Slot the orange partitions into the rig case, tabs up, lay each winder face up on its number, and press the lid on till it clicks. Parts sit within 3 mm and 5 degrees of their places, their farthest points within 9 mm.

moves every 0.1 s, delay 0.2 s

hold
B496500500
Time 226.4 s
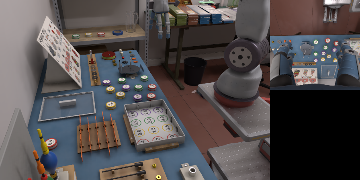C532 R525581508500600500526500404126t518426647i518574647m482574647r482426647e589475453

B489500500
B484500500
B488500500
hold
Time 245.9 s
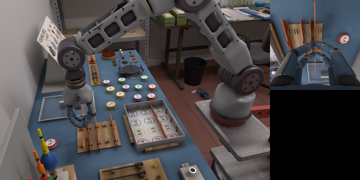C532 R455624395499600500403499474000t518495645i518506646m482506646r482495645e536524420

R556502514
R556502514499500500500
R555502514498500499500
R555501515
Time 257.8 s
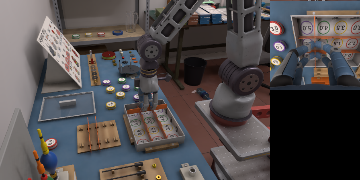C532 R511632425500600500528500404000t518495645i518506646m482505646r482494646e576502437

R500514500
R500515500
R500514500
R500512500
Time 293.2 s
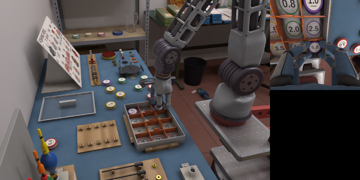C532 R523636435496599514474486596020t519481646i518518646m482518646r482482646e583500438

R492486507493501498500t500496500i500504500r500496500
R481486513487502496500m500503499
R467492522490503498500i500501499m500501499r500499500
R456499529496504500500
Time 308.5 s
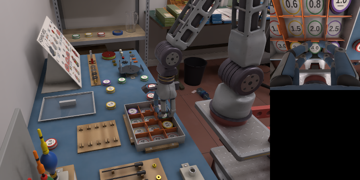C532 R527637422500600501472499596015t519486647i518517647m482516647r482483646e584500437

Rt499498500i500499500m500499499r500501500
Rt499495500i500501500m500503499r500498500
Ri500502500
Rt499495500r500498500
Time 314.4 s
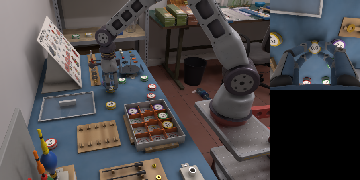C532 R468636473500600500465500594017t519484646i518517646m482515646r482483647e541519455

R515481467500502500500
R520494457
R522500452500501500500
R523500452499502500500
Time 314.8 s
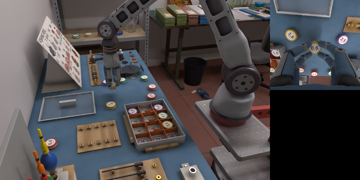C532 R473627462500600501467499594017t519484646i518517646m482515646r482483647e550513451

R523501452499502500500
R523501452500502499500
R522500451500502499500
R522500452499502500500
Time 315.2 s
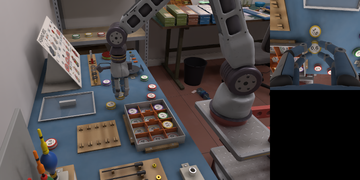C532 R483628442500600500469499595017t519484646i518517646m482515646r482483647e558508442

R522500452499502500500
R522501452
R522501452500501500500
R521500454499502500500
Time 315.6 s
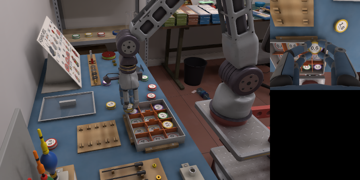C532 R493628421500600501472499596017t519484646i518517646m482515646r482483647e565505435

R518500463
R513500474
R507500486500501499500
hold
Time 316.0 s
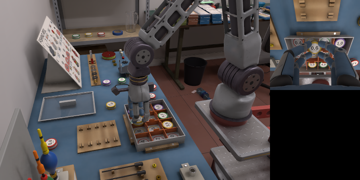C532 R502628403500600500473500596017t519484646i518517646m482515646r482483647e570504429

hold
hold
hold
hold
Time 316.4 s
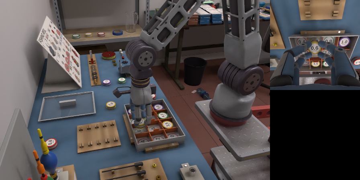C532 R503628401500600500474500597017t519484646i518517646m482515646r482483647e570504428

hold
R499510500500500501500
R499519500501500501500
R499519500
R499513501
R500511501
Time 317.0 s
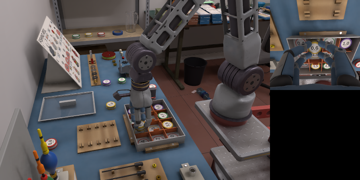C532 R503632401500600501474499597017t519484646i518517646m482515646r482483647e568505427

R500510500
hold
R500502500m500496499
Rt500501500i500496499m500498499r500504499
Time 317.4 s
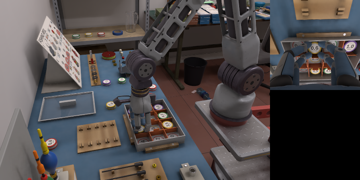C532 R503637401500600501474499597017t519484646i518517646m482515646r482483647e564507426

Rt500499501i500499500m500501500r500501500
Rt500497501i500502500m500503501r500499500
Rm500504501r500498500
Rt500497500
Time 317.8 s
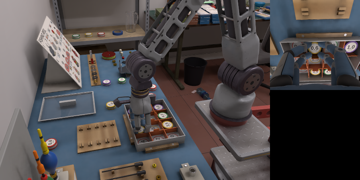C532 R503638401499600501474499597017t519484646i518517647m482515646r482483647e564507426

Ri500503500
Rr500497500
R500499500m500503500
R500494500i500503501
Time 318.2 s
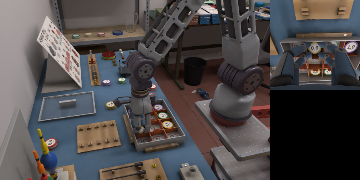C532 R503638401499600501474499597020t519482646i518517646m482517646r482483646e564507426

R499488501t500496500i500505501m500506500r500494501
R497481505499499500500
R491481512499495500500m500503500r500497500
R480490525499489500500r500499500
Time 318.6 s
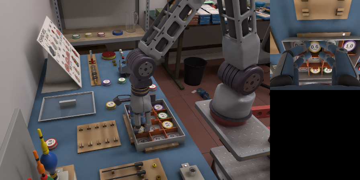C532 R503635401499600501474499597024t519480646i518520647m482520646r482480646e566506426

R472500536500485500500
R470502541500484500500
R470502541500483500500
R470503541500483500500
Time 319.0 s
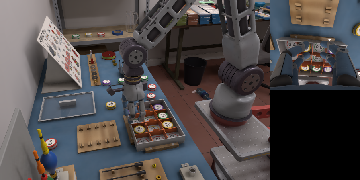C532 R495630411499600500461500592030t519477646i518523647m482523647r482477647e564506431

R470503540501483500500
R471502539501483500500
R473502536500485501500
R479502528500489501500
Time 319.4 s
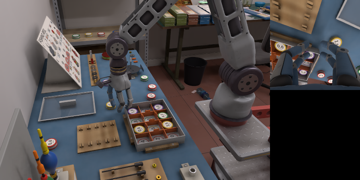C532 R482631429500600500439500579030t519477646i518523647m482523647r482477647e555510436

R486501519501492500500
R494500509501496500500
R498500502
hold
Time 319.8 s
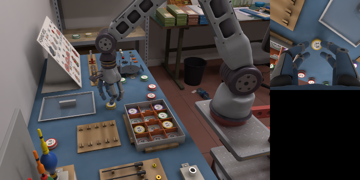C532 R472632441500600500426500567030t519477646i518523647m482523647r482477647e548513441

hold
hold
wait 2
R500508500
R500515500
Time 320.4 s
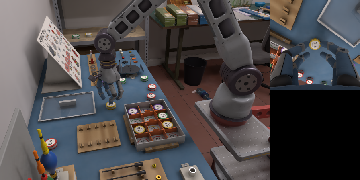C532 R471632441500600500425500566030t519477646i518523647m482523647r482477647e548513441

R500517500
R500513499
R500508499
hold
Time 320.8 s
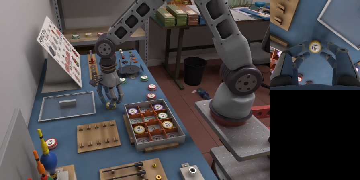C532 R471638441500600500425500566030t519477646i518523647m482523647r482477647e545515441

hold
Rt500501500i500498500m500498500r500502500
Rt500504500i500494500m500495500r500505500
hold
Rt500504500i500494500m500495500r500505500
Rt500504500i500494500m500495500r500505500
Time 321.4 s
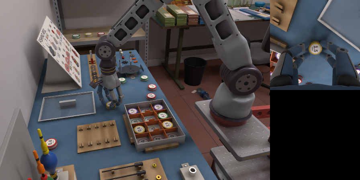C532 R472639441500600500425500566027t519478646i518521647m482521647r482478647e544516441

Rt500504501i500499500m500495500r500501500
Rt500504500m500500499
Rt500505500i500500499m500501499r500500499
Rt500506499
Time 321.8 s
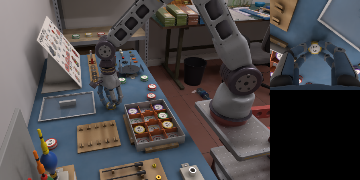C532 R471639441500600500425500566018t519483647i518517647m482517647r482481647e544516441

Rm500501500
Rt500506499
Rt500506500
hold
R500501501t500503498i500495498m500496499r500504499
Rt500503497i500494498m500495498
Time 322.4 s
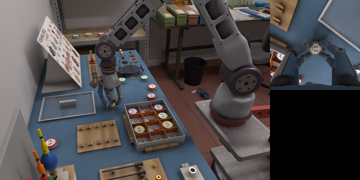C532 R472639441500600500425500566013t519488648i518518647m482519646r482481646e544516441

Rr500504499
hold
hold
R500491500
R501481499
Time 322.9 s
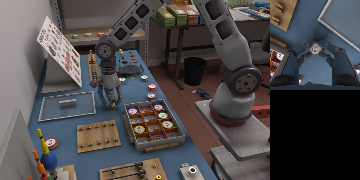C532 R472639441500600500425500566013t519488646i518517646m482518646r482483646e544516441

R508473493500495500500
R517472485500489500500
R528481476500482500500
R537494469500476500500
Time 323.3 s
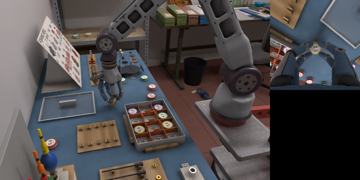C532 R474630439500600500422500562012t519488646i518517646m482518646r482482646e549513441

R541500465500474499500
R541501465500474499500
R541501465499473500500
R541500465499473500500
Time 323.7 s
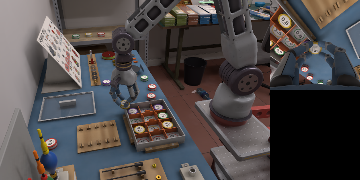C532 R490627426500600501405500532012t519488646i518517646m482518646r482482646e562506437

R540500466500474499500
R538501467500475499500
R532501473499480500500
R523501481499486500500
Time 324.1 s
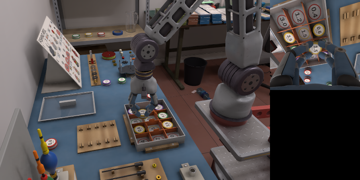C532 R508628412500600501400500492012t519488646i518516646m482518646r482482646e575502433

R512500491499492499500
R504500497
hold
hold
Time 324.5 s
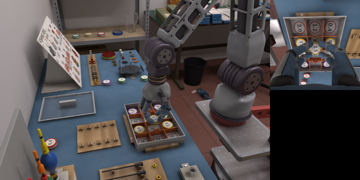C532 R517628405500600500404500473012t519488646i518516646m482518646r482482646e581501432

hold
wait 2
R499509500499500501500
R499517500498500502500
R500518501498500501500
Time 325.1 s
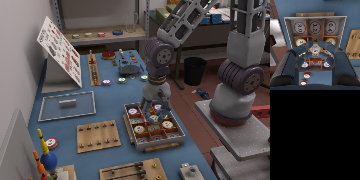C532 R517628405500600499403500474012t519488646i518516646m482518646r482482646e581501432

R500513500
R500511500
R500509500
R500505500
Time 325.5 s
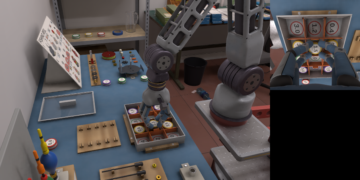C532 R516635405499600497404498474012t519488646i518516646m482518646r482482646e577502431

R500502500m500496499
Rt499501499i500497499m500497499r500503499
Rt499496500i500500499m500499500r500501500
Rt499493500i500502500m500500501r500499500
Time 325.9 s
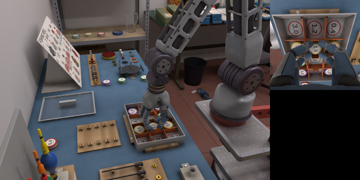C532 R517637405499600497404498474012t519488646i518516646m482518646r482482646e575503430

hold
Ri500503501
Rm500501500
Ri500503501
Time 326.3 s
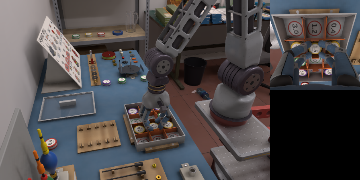C532 R517637405499600497404498474018t518483646i518517646m482518647r482482646e575503430

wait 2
R500494500
R500487502t500497500i500504500m500502500r500497500
R500483510502499500500t500496500i500505500m500504500r500495500
R501483522503499499500i500503500
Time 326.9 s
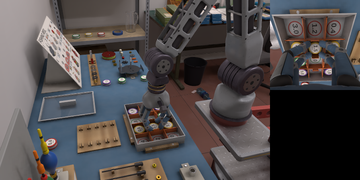C532 R517636405499600497404498474022t518481646i518519647m482519647r482482646e575503430

R502489538502499499500
R502498552501498499500
R503502557501497499500
R503502558501498500500
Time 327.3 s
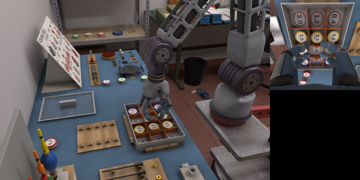C532 R517630415499600500404499472029t518478646i518523647m482522647r482478646e581501435

R503501558501498500500
R503502558501498500500
R503502558501498500500
R503502558501498500500
